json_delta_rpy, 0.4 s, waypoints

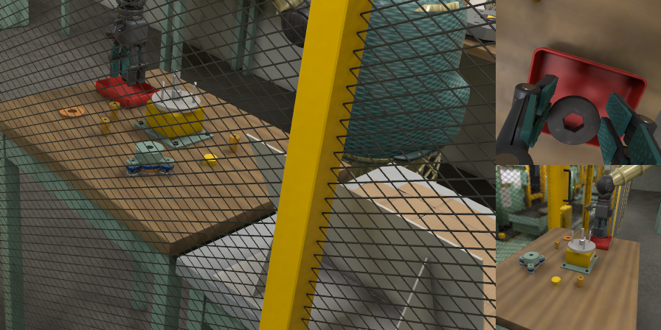R 636 -365 66, 0 0 -100, -7 -100 0, 56. Camera 1785 897 726, -71 -53 -46, -64 76 12

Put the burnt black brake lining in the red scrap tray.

{"arm": {"position": {"x": 0.4, "y": -0.1, "z": -21.0}, "grip": 0.41}}
